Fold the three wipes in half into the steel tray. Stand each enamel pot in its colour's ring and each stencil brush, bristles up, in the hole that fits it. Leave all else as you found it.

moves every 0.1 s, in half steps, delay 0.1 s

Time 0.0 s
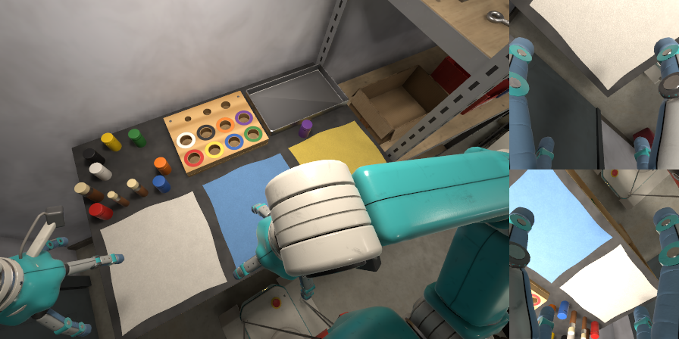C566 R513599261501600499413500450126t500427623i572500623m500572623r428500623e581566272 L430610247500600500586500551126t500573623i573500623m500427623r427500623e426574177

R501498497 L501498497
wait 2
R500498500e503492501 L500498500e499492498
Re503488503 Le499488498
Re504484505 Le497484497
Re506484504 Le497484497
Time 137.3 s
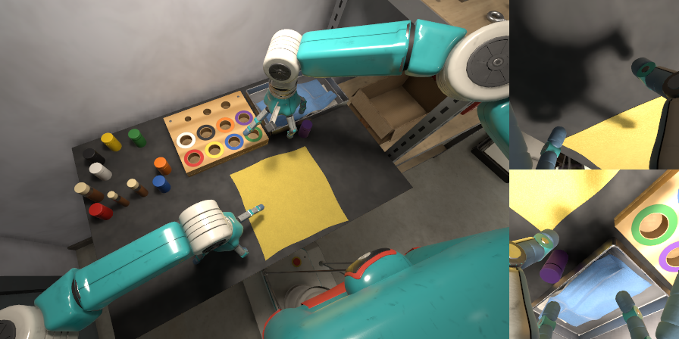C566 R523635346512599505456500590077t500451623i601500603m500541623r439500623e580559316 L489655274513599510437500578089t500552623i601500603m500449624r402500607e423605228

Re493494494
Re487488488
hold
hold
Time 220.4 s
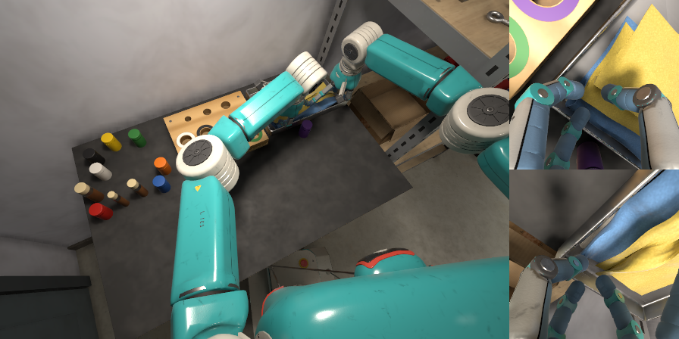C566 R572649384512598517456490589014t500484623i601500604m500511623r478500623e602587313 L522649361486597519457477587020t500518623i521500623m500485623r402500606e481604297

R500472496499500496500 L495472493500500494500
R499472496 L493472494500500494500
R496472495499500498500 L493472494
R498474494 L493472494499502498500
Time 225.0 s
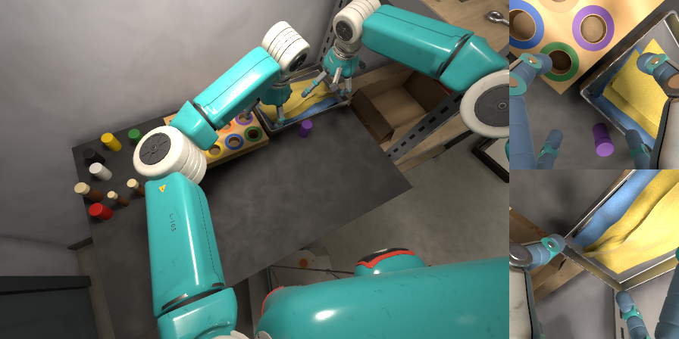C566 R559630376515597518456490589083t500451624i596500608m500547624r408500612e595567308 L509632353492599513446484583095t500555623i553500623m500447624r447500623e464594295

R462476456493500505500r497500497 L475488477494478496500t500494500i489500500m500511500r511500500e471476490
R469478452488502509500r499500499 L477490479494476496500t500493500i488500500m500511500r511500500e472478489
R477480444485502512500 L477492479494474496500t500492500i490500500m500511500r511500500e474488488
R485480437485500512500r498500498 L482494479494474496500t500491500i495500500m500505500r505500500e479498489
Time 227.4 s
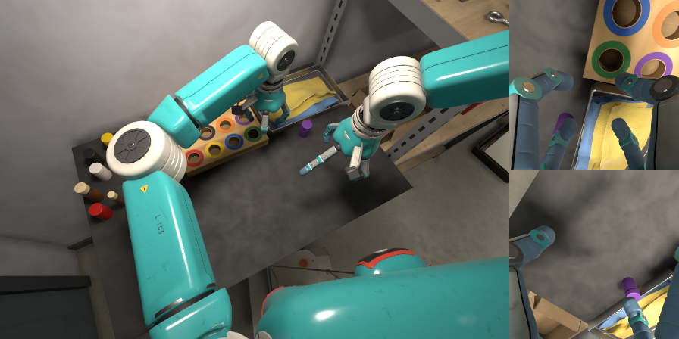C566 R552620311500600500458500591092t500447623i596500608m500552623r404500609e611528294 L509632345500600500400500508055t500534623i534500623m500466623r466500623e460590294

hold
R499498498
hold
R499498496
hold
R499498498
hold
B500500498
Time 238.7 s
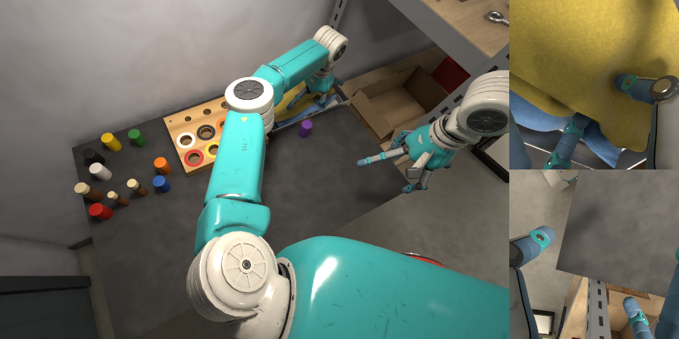C566 R586620307500600500500500600092t500447623i596500608m500552623r404500609e633528266 L553658386509599508456497590031t500533623i596500608m500488621r402500606e501599327

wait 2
Lm500497500
hold
Lm500496500
Lm500495501
Lm500494501
Lm500494502
Lm500493502
Lm500493502
hold
Lm500493502
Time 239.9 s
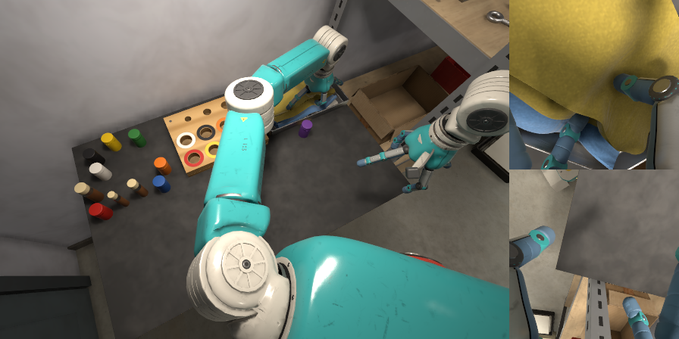C566 R586620307500600500500500600092t500447623i596500608m500552623r404500609e633528266 L553658386509599508456497590036t500532623i596500608m500482621r402500606e501599327

Lm500493502
Lm500493502
Lm500493502
Lm500493502
Lm500493502
Lm500493502
Lm500493502
Lm500493502
Lm500493502
Lm500493502
Lm500493502
L500502496497500499500m500493502
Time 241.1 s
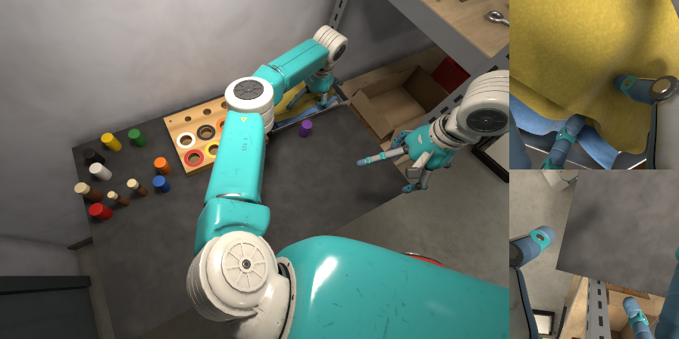C566 R586620307500600500500500600092t500447623i596500608m500552623r404500609e633528266 L553658386509599508456497590040t500532623i596500608m500478621r402500606e501599327

Lm500493502
L499502498497500499500m500493502
Lm500493502
Lm500493502
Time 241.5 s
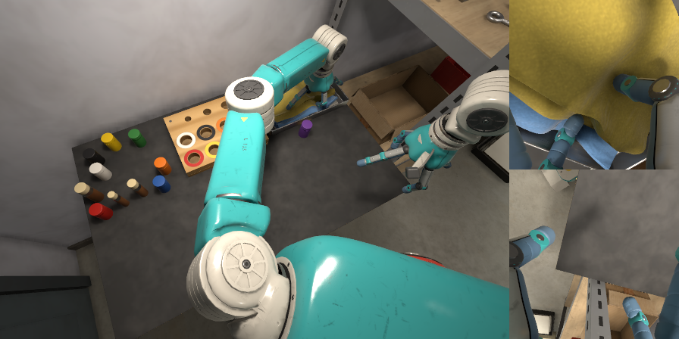C566 R586620307500600500500500600092t500447623i596500608m500552623r404500609e633528266 L553658386510599507456498590043t500532623i596500608m500475622r402500606e501599327

Lm500493502
Lm500493502
Lm500493502
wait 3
Lm500493501
hold
hold
Lm500493501
Lm500493501
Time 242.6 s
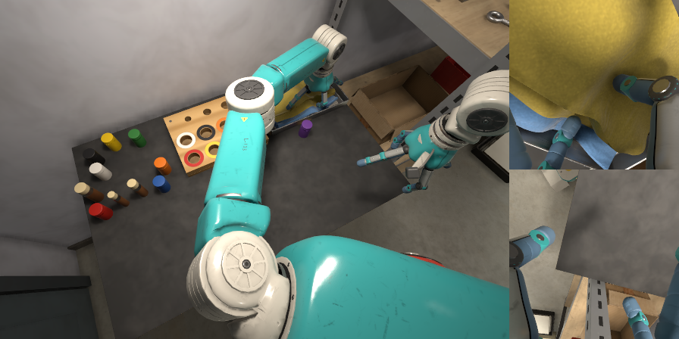C566 R586620307500600500500500600092t500447623i596500608m500552623r404500609e633528266 L553658386510599507456498590047t500532623i596500608m500471622r402500606e501599327

Lm500493501
Lm500493501
Lm500493501
Lm500492501
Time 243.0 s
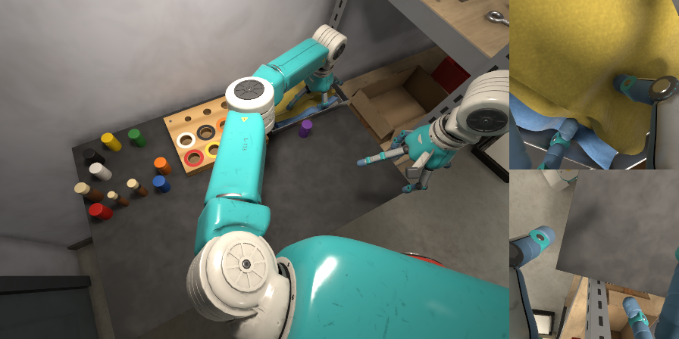C566 R586620307500600500500500600092t500447623i596500608m500552623r404500609e633528266 L553658386510599507456498590051t500532623i596500608m500467622r402500606e501599327

Lm500492501
Lm500492501
Lm500492501
hold
L499498498m500487501
L499496498
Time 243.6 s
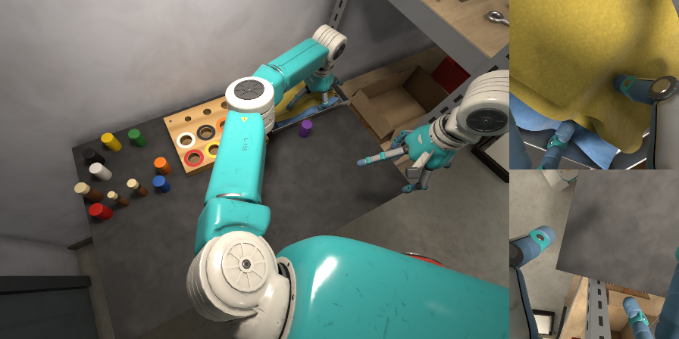C566 R586620307500600500500500600092t500447623i596500608m500552623r404500609e633528266 L553658386510599506456498590055t500531622i596500608m500463622r402500606e501599327

L499494498
L501490497m500486499
L500484496m500484499
L500478496m500484498
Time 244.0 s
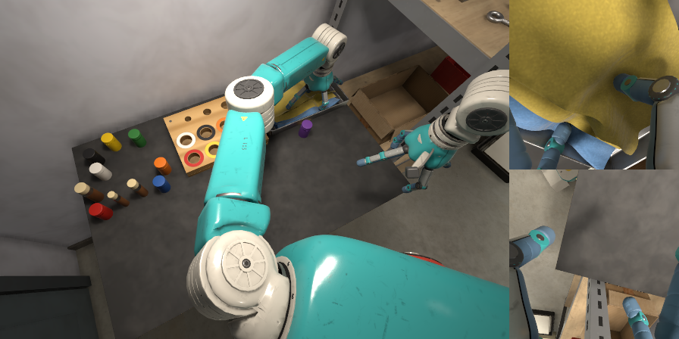C566 R586620307500600500500500600092t500447623i596500608m500552623r404500609e633528266 L552657386510599506456499590066t500533623i596500608m500454623r402500606e501598328

L501480497m500485498
Lm500490498
Lm500498500
L499496498m500506501
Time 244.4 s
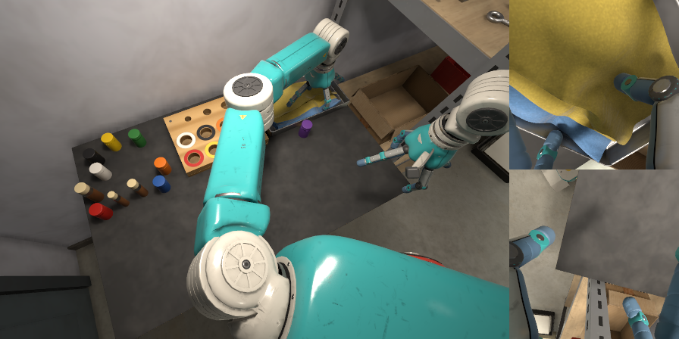C566 R586620307500600500500500600092t500447623i596500608m500552623r404500609e633528266 L552654386510599506456499590078t500533623i596500608m500442622r402500606e501597328

Lm500506501
hold
L499494498
L499490498
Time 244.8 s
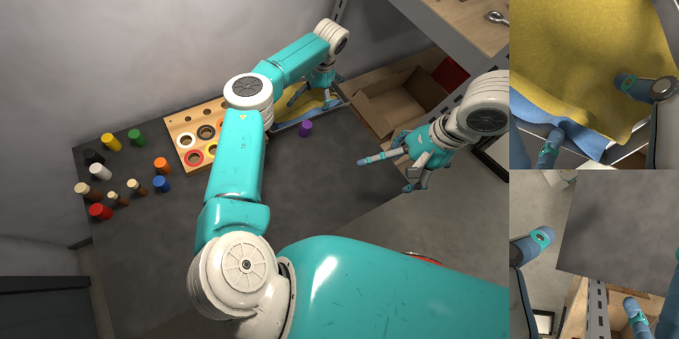C566 R586620307500600500500500600092t500447623i596500608m500552623r404500609e633528266 L552654386510599506456499590072t500533623i596500608m500447623r402500606e500597328

L500490500
L502492499
L501492497
hold
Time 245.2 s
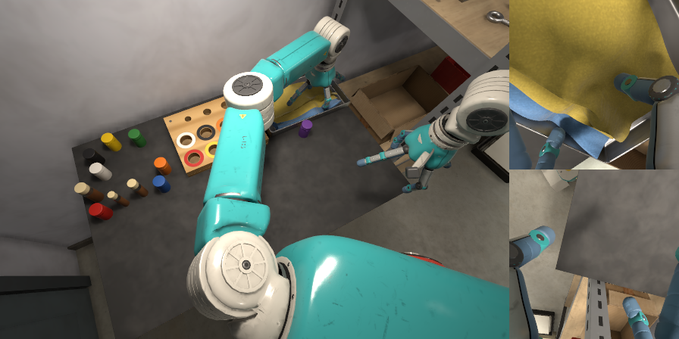C566 R586620307500600500500500600092t500447623i596500608m500552623r404500609e633528266 L553653386510599506456499590072t500533623i596500608m500447623r402500606e501596328

L499494498
hold
hold
Lt500505500i502500499m500501500
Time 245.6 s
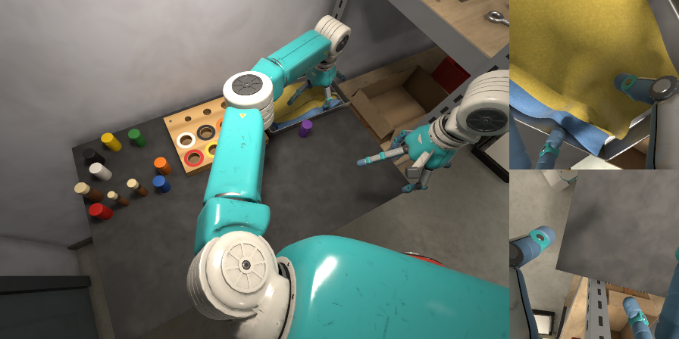C566 R586620307500600500500500600092t500447623i596500608m500552623r404500609e633528266 L553652386510599506456499590072t500533623i596500608m500447623r402500606e501596328

Lt500510500i502500498m500514500
Lm500508503
Lm500507503
Li504500496m500507502
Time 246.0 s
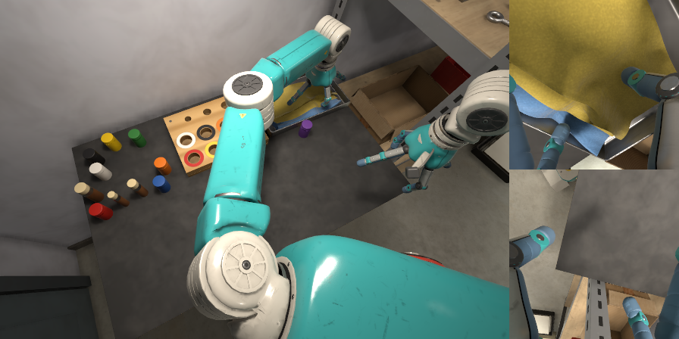C566 R586620307500600500500500600092t500447623i596500608m500552623r404500609e633528266 L553652386510599506456499590073t500542623i596500609m500455625r402500606e501596328

Li505500495m500510501
Lm500511500
Li501500499m500511500
Li499500501m500511499
